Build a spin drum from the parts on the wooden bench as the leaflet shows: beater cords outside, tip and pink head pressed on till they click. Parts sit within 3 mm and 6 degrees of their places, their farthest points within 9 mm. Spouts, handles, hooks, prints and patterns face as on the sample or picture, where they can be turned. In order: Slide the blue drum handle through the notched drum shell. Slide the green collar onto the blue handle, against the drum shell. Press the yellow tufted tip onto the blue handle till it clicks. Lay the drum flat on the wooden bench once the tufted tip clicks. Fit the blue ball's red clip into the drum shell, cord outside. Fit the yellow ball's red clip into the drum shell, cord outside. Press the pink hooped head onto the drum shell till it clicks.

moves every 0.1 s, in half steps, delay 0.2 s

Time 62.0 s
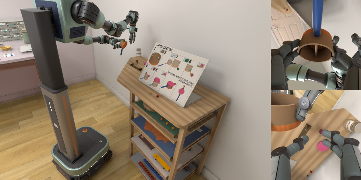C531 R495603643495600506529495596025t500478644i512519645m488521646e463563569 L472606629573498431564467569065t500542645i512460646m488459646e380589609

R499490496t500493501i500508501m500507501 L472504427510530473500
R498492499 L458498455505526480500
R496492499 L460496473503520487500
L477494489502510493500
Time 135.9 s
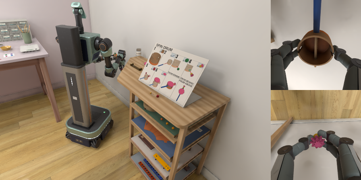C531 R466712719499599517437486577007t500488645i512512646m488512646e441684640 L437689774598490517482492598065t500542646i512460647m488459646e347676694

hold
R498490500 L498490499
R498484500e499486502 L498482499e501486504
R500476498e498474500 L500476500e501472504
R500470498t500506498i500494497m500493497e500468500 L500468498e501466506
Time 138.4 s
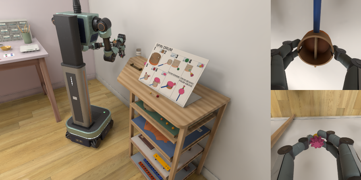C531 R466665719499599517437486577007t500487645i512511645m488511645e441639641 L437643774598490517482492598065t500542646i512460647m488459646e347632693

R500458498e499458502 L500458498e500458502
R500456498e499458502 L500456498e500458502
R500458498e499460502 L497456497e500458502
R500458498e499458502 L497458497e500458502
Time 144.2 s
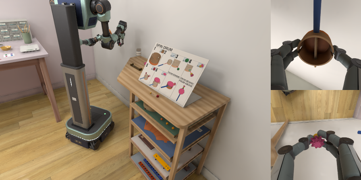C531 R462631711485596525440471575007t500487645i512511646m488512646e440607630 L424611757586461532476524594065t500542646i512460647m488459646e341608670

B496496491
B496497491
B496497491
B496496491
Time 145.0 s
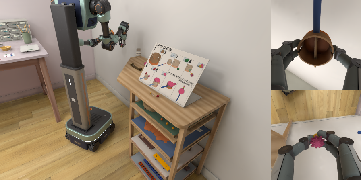C531 R468631702486596525444471578007t500487645i512511646m488512646e442607622 L433611749588461527481524595065t500542646i512460647m488459646e345608667

B497497492
B496497492
B496497492
B497497493
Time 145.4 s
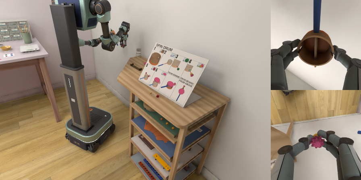C531 R471631698487596526446471579007t500487645i512511646m488512646e443607619 L437611746589461525483524596065t500542646i512460647m488459646e347608666

B497497494
B497497494
B498498494
B498498495
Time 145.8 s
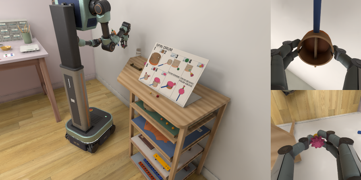C531 R473631694487596526448471580007t500487645i512511646m488512646e443607616 L440611743589462523485524596065t500542646i512460647m488459646e348608665

B498498495
B498498496
B499499496
B499499497
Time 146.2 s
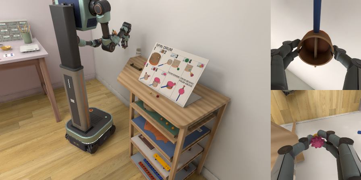C531 R475631691488596526449471581007t500487645i512511646m488512646e444607614 L442611741590461522487524596065t500542646i512460647m488459646e350608664

hold
B499499499
hold
hold
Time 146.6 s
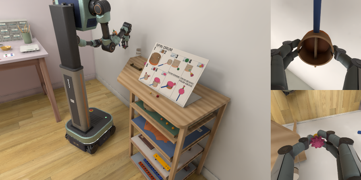C531 R476631690488596526450471582007t500487645i512511646m488512646e444607613 L444611740590461521488524596065t500542646i512460647m488459646e350608664

B500500499
hold
B499499498
hold
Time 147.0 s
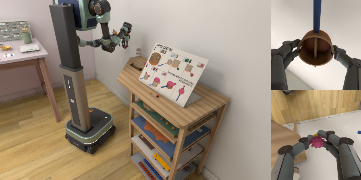C531 R476631689488596526450471582007t500487645i512511646m488512646e444607613 L444611739590461521488524596065t500542646i512460647m488459646e350608664

B499499498
B498499497
B498498496
B498498495
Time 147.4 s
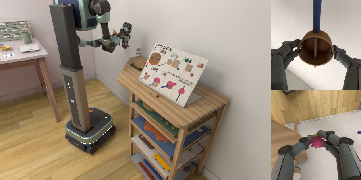C531 R477631688488596526451471582007t500487645i512511646m488512646e444607611 L445611738590461521488524596065t500542646i512460647m488459646e351608663

B498498495
Ri500495499 B498498494
B497498494
B497497494
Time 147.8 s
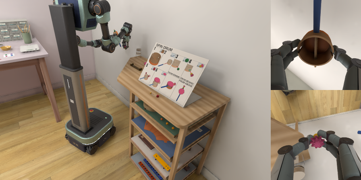C531 R478631686489596527452471583007t500487645i512511646m488512646e444607609 L447611736590462519490524596065t500542646i512460647m488459646e352608662

B497497493
B497497493
B497497493
B496497492
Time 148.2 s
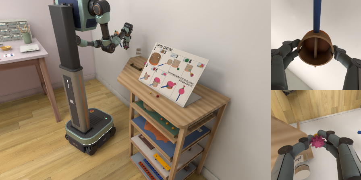C531 R480631682489596527454471584007t500488645i512512646m488512646e445607606 L450611733591461517492524597065t500542646i512460647m488459646e353608661

B496497491
B496497492
B497496492
B497496491
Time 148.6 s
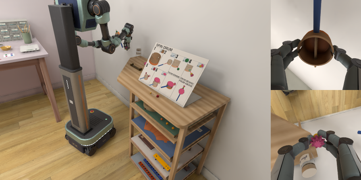C531 R482631677490596527456471585007t500488645i512512646m488512646e445607602 L453611729591461515494524597065t500542646i512460647m488459646e355608659

L500498498 B496496491
B496497491
B496497491
B496496491
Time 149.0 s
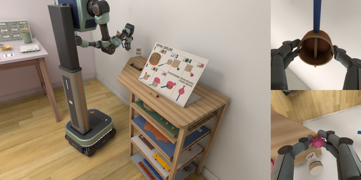C531 R485631672491596527458471586007t500488645i512512646m488512646e445607598 L457611725591462513497524597065t500542646i512460647m488459646e357608658

B496496492
B496497492
B496497491
B496496491
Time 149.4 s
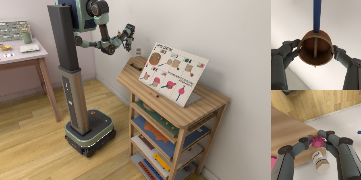C531 R486631667491596528460471587007t500488645i512512646m488512646e445607594 L460611720592461510499524597065t500542646i512460647m488459646e358608656

B497496492
B497497493
B497497493
B497497493
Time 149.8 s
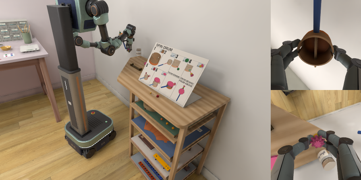C531 R488631662492596528462471588007t500488645i512512646m488512646e445607590 L464611716592461508502524597065t500542646i512460647m488459646e360608654

B497498493
Ri500494497 B497498494
B497498495
B498498495
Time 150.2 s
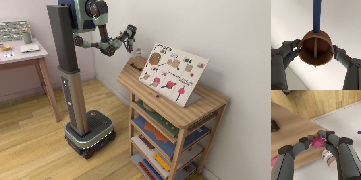C531 R490631658493596528464471589007t500488645i512512646m488512646e445607587 L466611713592462506504524597065t500542646i512460647m488459646e361608653

B498498495
B498498496
B499498497
B499499497
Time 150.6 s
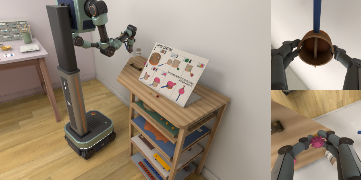C531 R491631655493596528466471589007t500488645i512511646m488512646e445607585 L468611710592461505505524597065t500542646i512460647m488459646e362608652

hold
B499500498
hold
hold
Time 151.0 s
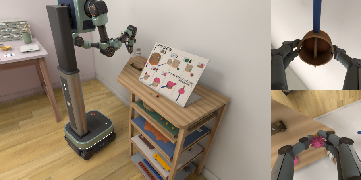C531 R491631654493596528466471590007t500488645i512511646m488512646e445607584 L469611709592462504506524597065t500542646i512460647m488459646e363608652

hold
B500499499
hold
B499499498
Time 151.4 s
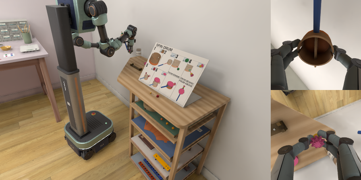C531 R491631653493596528467471590007t500488645i512511646m488512646e445607584 L469611708592461504506524597065t500542646i512460647m488459646e363608652

B498499497
B498498496
B498498496
B498498496
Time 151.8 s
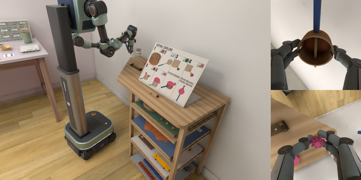C531 R492631652494596528467471590007t500488645i512511646m488512646e445607583 L470611707592461503507524597065t500542646i512460647m488459646e363608651

B498498495
B498498494
B497498494
B497497494
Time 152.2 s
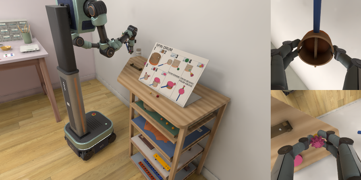C531 R493631649494596528469471591007t500488645i512511646m488512646e445607580 L472611704592461502509524597065t500542646i512460647m488459646e364608650

B497497493
B497497492
B496497492
B496497492
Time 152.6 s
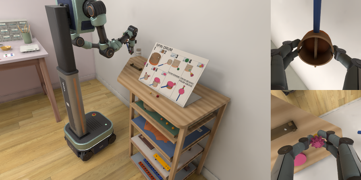C531 R494631644495596528471471591007t500488645i512511646m488512646e445607577 L474611700592461500511524596065t500542646i512460647m488459646e366608649

B496497492
B497496492
B497496492
B496497491
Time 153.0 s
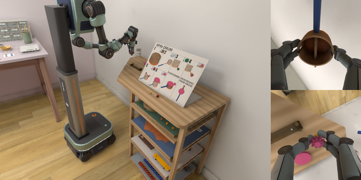C531 R495631639495596528473471592007t500488645i512511646m488512646e444607573 L477611696592461497513524596065t500542646i512460647m488459646e367608647

B496497491
L498498499500500498500 B496496491
B496496491
B496496491
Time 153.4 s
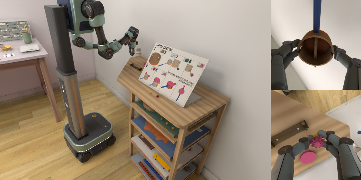C531 R497631634496596529475471593007t500488645i512511646m488512646e444607569 L480611691592461495516525596065t500542646i512460647m488459646e369608645

B496496491
B496497492
B496497492
B497497492
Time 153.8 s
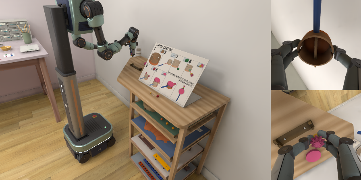C531 R498631628497596529478471593007t500488645i512511646m488512646e443607565 L483611686592461492518525595065t500542646i512460647m488459646e370608643

B497497492
B497497492
B497497492
B497497493
